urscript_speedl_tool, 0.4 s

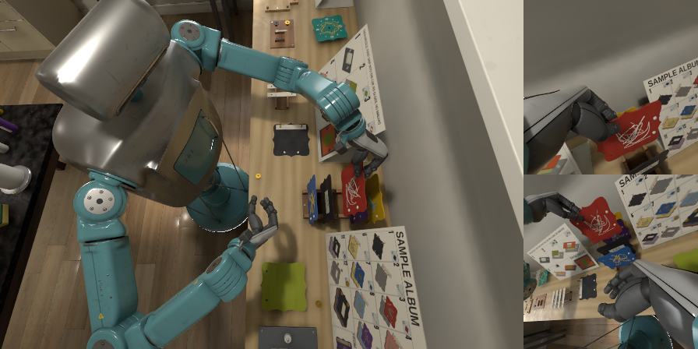R -45 620 130, -15 32 94, 76 64 -10, 20, tips 15 29 124, 21 65 126, 4 64 125. L 228 607 200, -5 90 -43, -100 -6 1, 0, tips 14 -40 123, 21 -50 125, 2 -51 124. Base. Camera 1718, -6 95 32, 100 6 0

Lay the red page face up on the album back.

speedl(in_tool([0.018, 0.029, 0.016, 0.00, 0.00, 0.00]), a=5) # right
rq_move(202) # right
set_thumb([0.000, 0.000, 0.000]) # right
set_index([0.000, 0.000, 0.000]) # right
set_middle([0.000, 0.000, 0.000]) # right
speedl(in_tool([-0.116, 0.138, -0.069, -0.48, 0.37, -0.29]), a=5) # left
rq_move(255) # left
set_thumb([0.000, 0.000, 0.000]) # left
set_index([0.000, 0.000, 0.000]) # left
set_middle([0.000, 0.000, 0.000]) # left
set_base([0.000, 0.000, 0.000])
